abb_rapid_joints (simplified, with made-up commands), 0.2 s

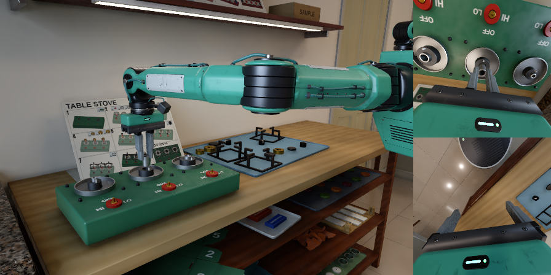R joints 116 53 -80 135 -57 100 -78, 341 -197 295, 0 0 -100, 28 96 0, 110. L joints 79 106 -80 77 94 -90 -10, 297 835 125, -1 -1 -100, -32 95 -1, 18. Torso joints 570. Base. Camera -522 961 381, 91 -35 -24, -36 -93 0
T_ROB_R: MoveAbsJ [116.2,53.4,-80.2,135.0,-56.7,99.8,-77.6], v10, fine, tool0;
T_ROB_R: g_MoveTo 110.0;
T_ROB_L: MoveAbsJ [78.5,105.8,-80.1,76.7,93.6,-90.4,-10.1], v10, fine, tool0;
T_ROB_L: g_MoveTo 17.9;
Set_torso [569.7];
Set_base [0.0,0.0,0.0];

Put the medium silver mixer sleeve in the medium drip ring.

T_ROB_L: MoveAbsJ [78.5,106.1,-80.9,77.0,93.9,-89.0,-10.1], v30, fine, tool0;
T_ROB_L: g_MoveTo 0.3;
Set_base [0.1,-0.1,0.0];
